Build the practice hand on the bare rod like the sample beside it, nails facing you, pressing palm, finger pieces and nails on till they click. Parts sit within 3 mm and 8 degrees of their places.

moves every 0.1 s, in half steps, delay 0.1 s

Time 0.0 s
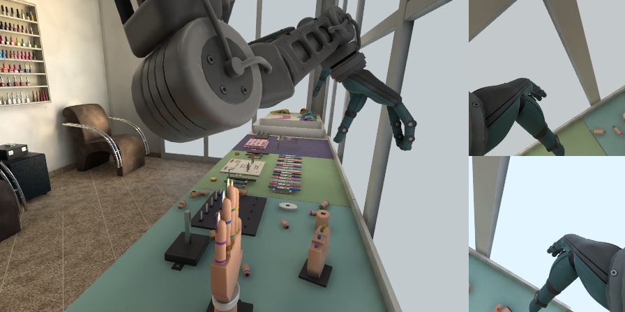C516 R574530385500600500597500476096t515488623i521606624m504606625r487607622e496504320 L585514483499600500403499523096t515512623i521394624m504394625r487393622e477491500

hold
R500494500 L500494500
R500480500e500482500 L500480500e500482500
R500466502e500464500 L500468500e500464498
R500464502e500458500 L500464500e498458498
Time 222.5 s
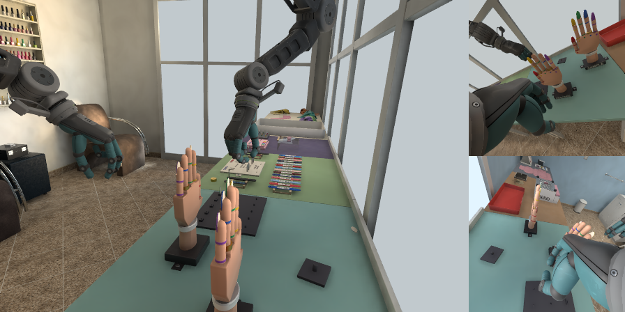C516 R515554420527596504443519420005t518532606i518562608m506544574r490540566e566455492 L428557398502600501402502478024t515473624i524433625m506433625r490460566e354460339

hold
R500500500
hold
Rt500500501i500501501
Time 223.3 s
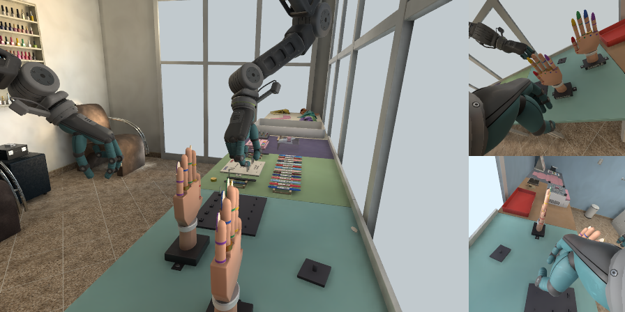C516 R516554418529595505451520415005t533539609i516575615m506544586r490539570e564458493 L428557398502600501402502478024t515473624i524433625m506433625r490460566e354460339

Rt505553466i509542480m500596493r493601513
Rt493535474i507517487r496574486
Rt489517489m501514489
Rt493502502i502497504m500493506r500503497
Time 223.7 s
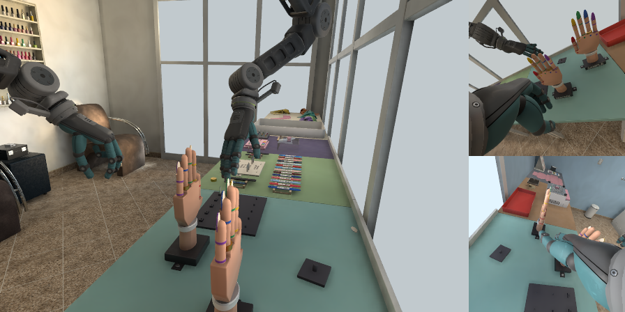C516 R516554418529595505451520415031t563599576i525641599m504649607r483635608e564458493 L428557398502600501402502478024t515473624i524433625m506433625r490460566e354460339

Rt495492511i502488511m500448523r502468517
Rt488484516i502475519m501403500r505416508
Rt478480515i503478515m501403452r507402465
Rt476487509i501486509m501442442r506434440
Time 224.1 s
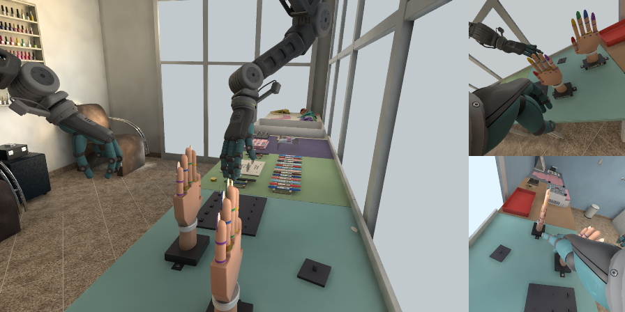C516 R516554418529595505451520415005t557593585i528629610m505597627r485603621e564457493 L428557398502600501402502478024t515473624i524433625m506433625r490460566e354460339

Rt481494503i501495503m500486460r503478452
Ri500498501r500499483
Rt490493500i500497502m500501494r500501494
R504504501500496500500t495494496i499495502r500501495
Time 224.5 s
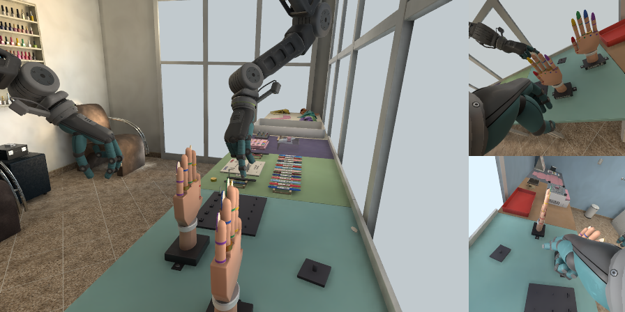C516 R516554418529595505451520415000t537586599i529615619m505539568r490536563e564457493 L428557398502600501402502478024t515473624i524433625m506433625r490460566e354460339

R524516505494482501500t499490499r500501496
R546530513488466502500t499496500
R568544521484450503500t500497500m500500499
R581554524480438504500
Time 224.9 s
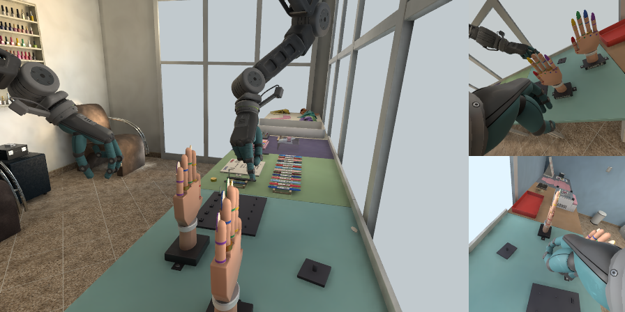C516 R521558420528596505463516408000t533580594i529610621m505540564r490537558e564457494 L428557398502600501402502478024t515473624i524433625m506433625r490460566e354460339

R585558525478432504500
R587558527478432504500
R587558525478430504500
R587560525478430504500
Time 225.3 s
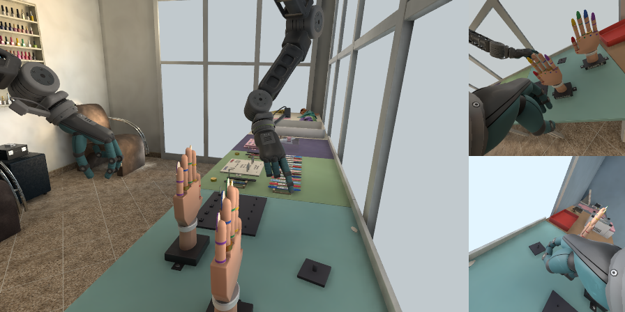C516 R539570425523597503510501401000t533578595i528610621m505540564r490538558e559459496 L428557398502600501402502478024t515473624i524433625m506433625r490460566e354460339

R585560525478430504500e461540498
R585560523478430504500e463544491
R582564522478432504500e477546476
R581564516478434504500e481550467
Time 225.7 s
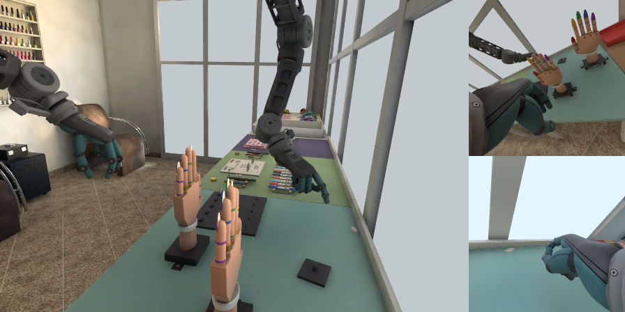C516 R558584430519598498559487420000t533578595i528610621m505540564r490538558e552468495 L428557398502600501402502478024t515473624i524433625m506433625r490460566e354460339

R568560512482438504500e480548463
R553554507486450503500e487544458
R541546500490470502500e494536460
R530538496496488501500
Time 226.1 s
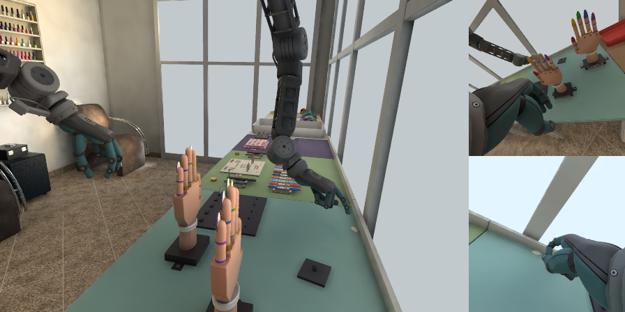C516 R573597433518598493588480456000t533578595i528610621m505540564r490538558e548478487 L428557398502600501402502478024t515473624i524433625m506433625r490460566e354460339

R514522497500496500500
hold
hold
hold
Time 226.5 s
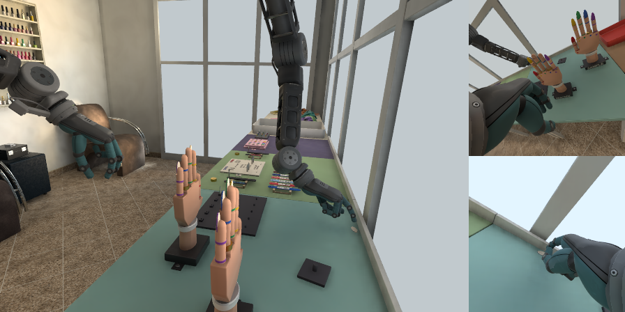C516 R577602432518598492590480462000t533578595i528610621m505540564r490538558e547482483 L428557398502600501402502478024t515473624i524433625m506433625r490460566e354460339

R502508502
R506516501
R506520499
R504518501
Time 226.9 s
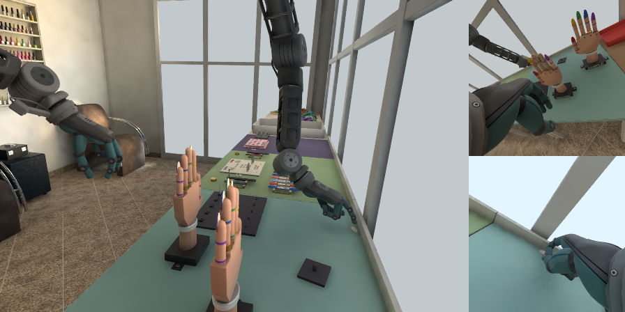C516 R578605432518598492590480462000t533578595i528610621m505540564r490538558e547483482 L428557398502600501402502478024t515473624i524433625m506433625r490460566e354460339

R502516500
R500512500
R500510500
R500508502
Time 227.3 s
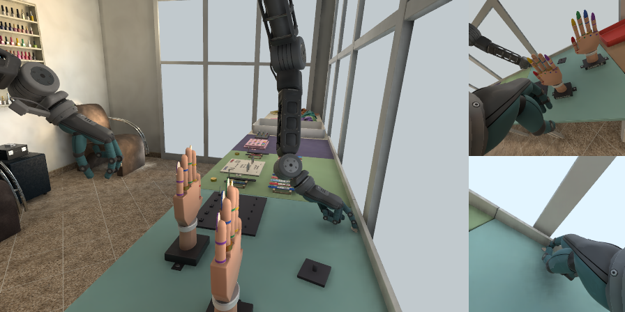C516 R578608432518598492590480462000t533578595i528610621m505540564r490538558e545485479 L428557398502600501402502478024t515473624i524433625m506433625r490460566e354460339

hold
hold
Ri500499501
hold
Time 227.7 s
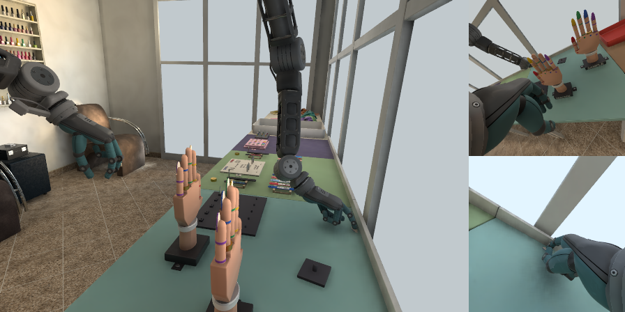C516 R578609432519598492590480462000t533578595i529611621m505540564r490538558e545486478 L428557398502600501402502478024t515473624i524433625m506433625r490460566e354460339

hold
R494502501i500498501
R490504502
R482504504
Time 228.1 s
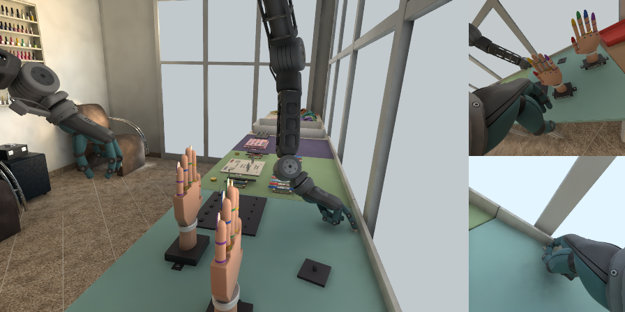C516 R578609432519598492590480462000t533578595i529611621m505540564r490538558e545486478 L428557398502600501402502478024t515473624i524433625m506433625r490460566e354460339

R477502505i500498501
R471502506
R469500507i500499500
R465500507i501500500
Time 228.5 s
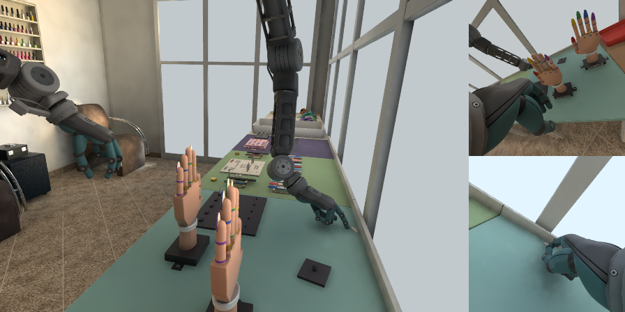C516 R572609434519598492590480462000t533578595i529611622m505540564r490538558e543486479 L428557398502600501402502478024t515473624i524433625m506433625r490460566e354460339

R461500510
R459500511i500499500
R459500511
R457500509i499499500
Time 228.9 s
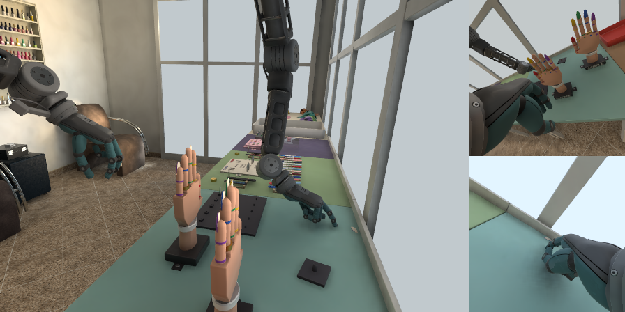C516 R564609436519598492590480462000t533578595i529610621m505540564r490538558e540486481 L428557398502600501402502478024t515473624i524433625m506433625r490460566e354460339

R457502509
R461502510
R463500510
R467500509
